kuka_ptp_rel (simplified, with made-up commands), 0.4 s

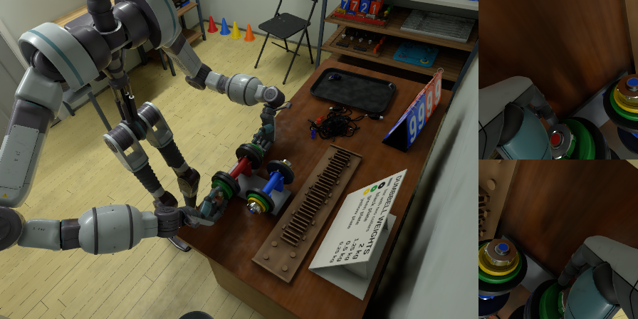R joints 53 62 -84 111 112 -26 96, 482 -86 104, 0 100 1, 18 1 -98, 40, tips 21 17 153, 22 100 155, 9 55 93. L joints 0 26 7 106 80 -87 88, 455 212 87, 0 -100 1, -17 1 99, 40, tips 22 -16 153, 21 -99 154, 9 -55 93. Torso joints 552. Base. Camera 990 -550 1090, -42 50 -75, 82 56 -9

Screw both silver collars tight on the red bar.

R: PTP_REL {A1 -0.84, A2 0.74, A3 -2.15, A4 1.16, A5 -0.10, A6 2.51, A7 -1.38}
R: GRIP(39.8)
R: SET_index({index_x 0.3, index_y -1.0, index_z -0.1})
L: PTP_REL {A1 0.25, A2 0.01, A3 -0.08, A4 -0.21, A5 0.01, A6 -0.05, A7 0.02}
L: GRIP(40.2)
